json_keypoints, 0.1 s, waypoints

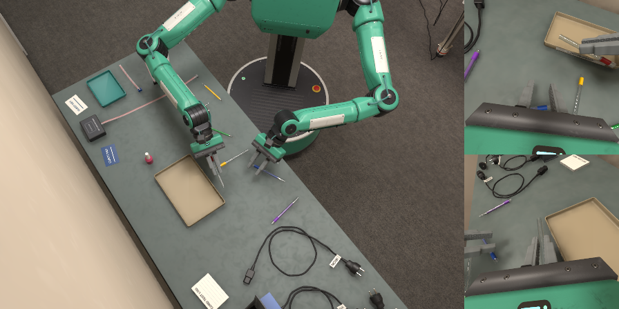R 775 -180 76, 64 45 -62, 53 -84 -6, 10. L 736 -50 60, 59 -41 -70, -57 -82 0, 30. Camera 1372 -21 1472, -43 -8 -90, -17 99 0
{"right": {"points": [698.2, -234.0, 150.3, 767.3, -167.2, 76.9, 783.2, -192.4, 75.0]}, "left": {"points": [665.9, -1.1, 143.6, 721.9, -70.5, 59.5, 750.4, -29.5, 59.5]}}

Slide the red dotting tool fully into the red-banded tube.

{"right": {"points": [676.0, -321.0, 144.7, 735.5, -236.8, 81.9, 754.8, -256.3, 79.9]}, "left": {"points": [605.0, -48.0, 141.3, 659.2, -118.5, 56.8, 688.5, -78.1, 56.7]}}
